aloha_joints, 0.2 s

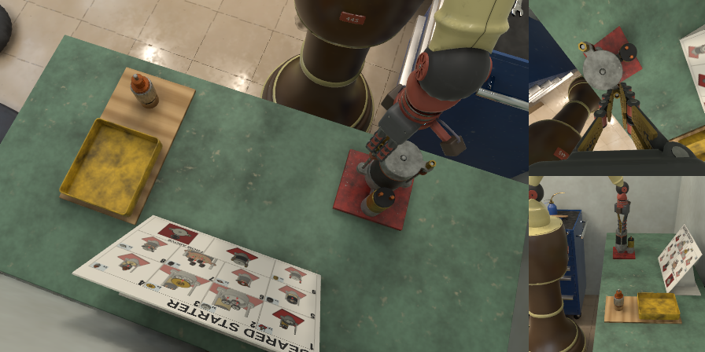R joints -11 17 36 94 0 33 137, 560 100 1050, 0 0 -100, 81 -58 0, 12. Torso joints 405. Base. Camera 871 -75 1741, -27 -5 -96, -23 97 1
[-0.186, 0.298, 0.626, 1.633, -0.007, 0.578, 2.388, 0.09, 0.405, 0.000, 0.000, 0.000]

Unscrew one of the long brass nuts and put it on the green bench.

[-0.186, 0.297, 0.626, 1.633, -0.007, 0.579, 2.385, 0.00, 0.405, 0.000, 0.000, 0.000]
